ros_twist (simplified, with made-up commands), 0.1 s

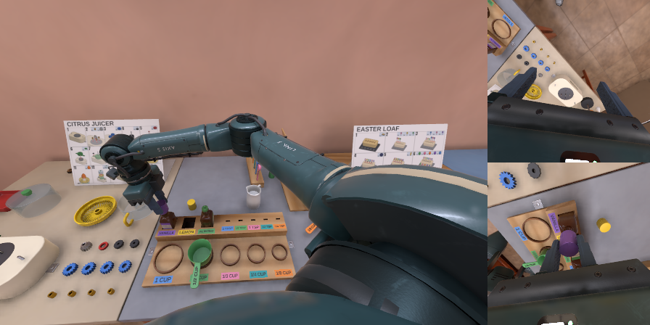R 507 -58 148, -9 -11 -99, 80 -60 0, 30. L 420 332 401, -1 0 -100, 0 100 0, 110. Base. Head -40 38. Camera 96 -55 565, 61 -50 -61, -64 -77 0

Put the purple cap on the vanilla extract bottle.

right_twist: {linear: {x: 0.000, y: 0.000, z: -0.016}, angular: {x: 0.00, y: 0.00, z: 0.00}}
right_gripper: {position: 0.000}
left_twist: {linear: {x: 0.000, y: 0.000, z: 0.000}, angular: {x: 0.00, y: 0.00, z: 0.00}}
left_gripper: {position: 0.110}
cmd_vel: {linear: {x: 0.000, y: 0.000}, angular: {z: 0.00}}
head: {pan: 0.00, tilt: 0.00}
